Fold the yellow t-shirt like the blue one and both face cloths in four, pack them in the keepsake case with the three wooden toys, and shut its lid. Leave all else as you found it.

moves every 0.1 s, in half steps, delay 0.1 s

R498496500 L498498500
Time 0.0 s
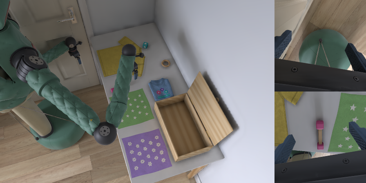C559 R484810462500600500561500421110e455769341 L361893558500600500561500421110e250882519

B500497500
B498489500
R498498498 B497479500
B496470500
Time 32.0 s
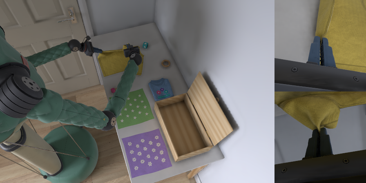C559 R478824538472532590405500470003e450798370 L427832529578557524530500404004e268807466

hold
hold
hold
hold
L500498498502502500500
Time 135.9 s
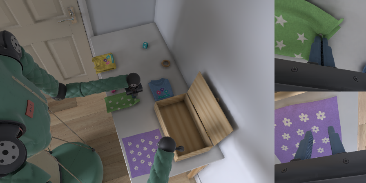C559 R533827326500600500529500404031e485738214 L490843434500600501595500530002e366813428

L507500503502500491526
L507496505502500489500
L507496505503500487514
L507496505505500487500
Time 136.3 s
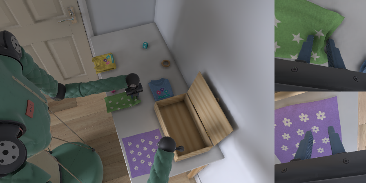C559 R533827326500600500529500404031e485738214 L492844435506600502595494530038e365814428

L507496505505502487508
L509496504504502489500
L512496506502500489500
L513498505502500491500
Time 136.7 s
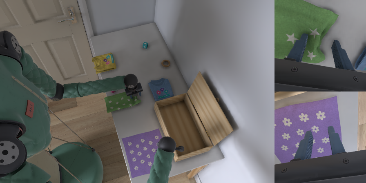C559 R533827326500600500529500404031e485738214 L494844436515599505594484529050e362814428

L514498507502500491500
L516498507
L518498508
L520498508
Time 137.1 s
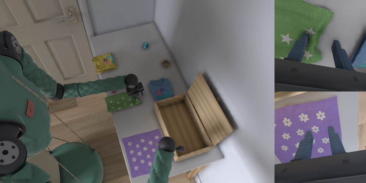C559 R533827326500600500529500404031e485738214 L498844437519598506594480529050e363814428

L520498508e531494510
L520498506
L520498508
L520496508
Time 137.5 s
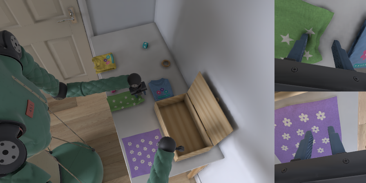C559 R533827326500600500529500404031e485738214 L502844438519598506594480529050e367813429

L518496508
L516496507
L514490507
L509476504501500496500
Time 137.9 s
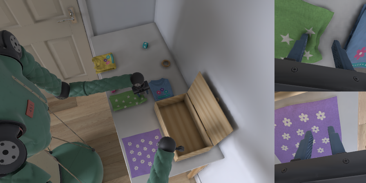C559 R533827326500600500529500404031e485738214 L507844440519598506594480529050e371812430

L500466502502500491497
L492464500504500491500
L487464497504500491496
L483470496502500491500e486500503
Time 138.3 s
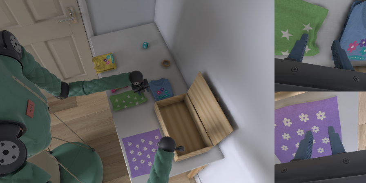C559 R533827326500600500529500404031e485738214 L508838440524597508593475528049e371812430

L478476495502500491500e480502504
L472480494502500491500e473504500
L470482492502500491500e470504496
L479488497e485502497
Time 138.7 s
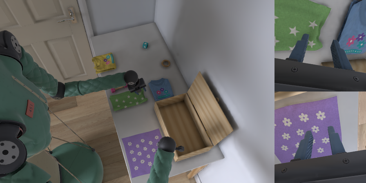C559 R533827326500600500529500404031e485738214 L503832438531595510590467528046e364813430

Le502500500
L498498500
hold
L498500500500500500484
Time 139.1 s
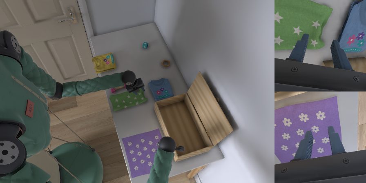C559 R533827326500600500529500404031e485738214 L501831438532594510590466528046e361813430

L500502502497500505500
L503504503496500511472
L507506503496500517500
L509510502493500522485
